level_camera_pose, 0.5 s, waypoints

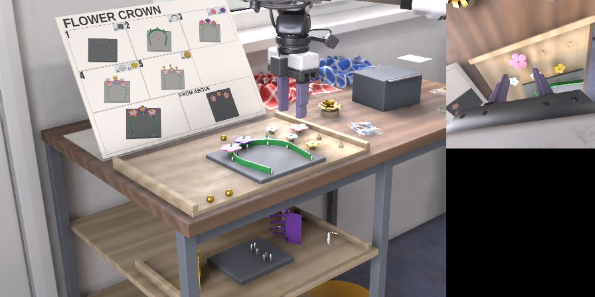R 127 404 1249, -1 100 -1, 53 0 -85, 49. Camera 469, -1 36 93, 100 4 0
R532601562499600499553500415049

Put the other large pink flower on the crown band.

R536605565499600499549500413049
